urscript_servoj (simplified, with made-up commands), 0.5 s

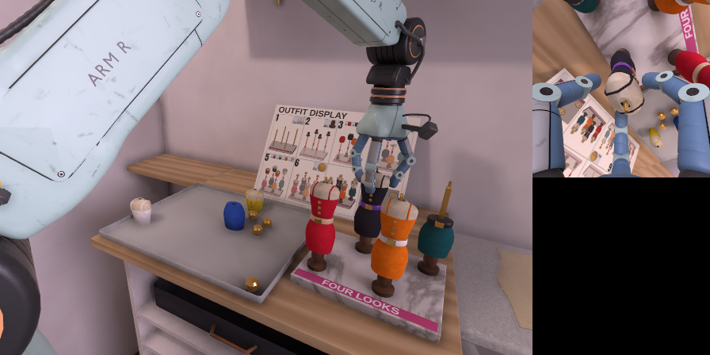R joints 42 34 71 2 71 -139, 434 -392 174, -3 -1 -100, -12 99 -1, 54, tips 0 -35 146, 31 18 147, -30 17 146. Torso joints 303. Base. Camera -143 -244 385, 93 11 -36, 13 -99 3
servoj([0.7304, 0.5931, 1.2457, 0.0426, 1.2431, -2.4295])
rq_move(157)
set_thumb([0.000, -0.035, 0.146])
set_index([0.031, 0.018, 0.147])
set_middle([-0.030, 0.017, 0.146])
set_torso([0.303])
set_base([0.000, 0.000, 0.0000])

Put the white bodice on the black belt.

servoj([0.7077, 0.5278, 1.2089, 0.0398, 1.3440, -2.4020])
rq_move(151)
set_thumb([0.000, -0.037, 0.146])
set_index([0.032, 0.019, 0.147])
set_middle([-0.032, 0.018, 0.146])
set_base([0.000, 0.000, -0.0001])
